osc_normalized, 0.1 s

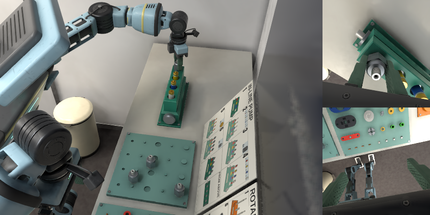R 424 -280 377, 0 0 -100, 0 -100 0, 110. L 547 572 131, 1 0 -100, 44 -90 0, 33. Base. Camera 675 -589 982, -13 71 -69, 99 17 -1

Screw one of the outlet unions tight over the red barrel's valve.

[0.000, 0.000, 0.000, 0.000, 0.000, 0.000, -1.00, 0.002, -0.004, -0.001, 0.008, -0.005, -0.319, 1.00, 0.000, 0.000, 0.000]
